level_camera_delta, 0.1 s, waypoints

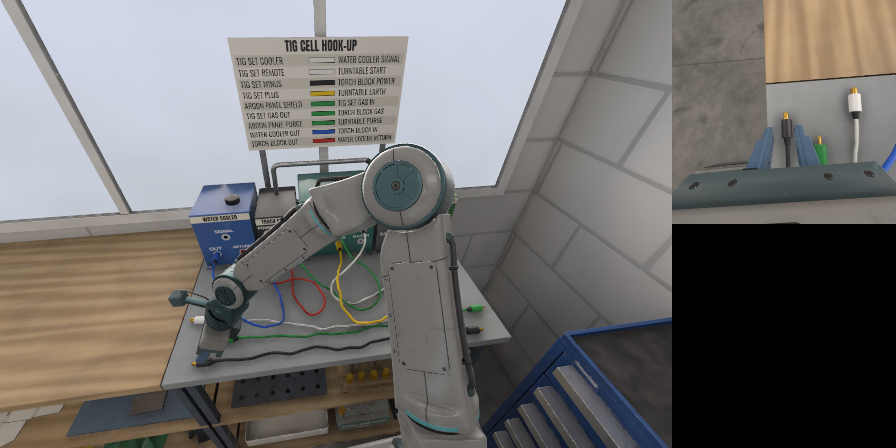R -291 588 326, -50 86 -8, -15 1 99, 26. Base. Head -11 37. Camera 654, 0 60 80, 100 0 0

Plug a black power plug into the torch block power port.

R501521498500499500500 E503502
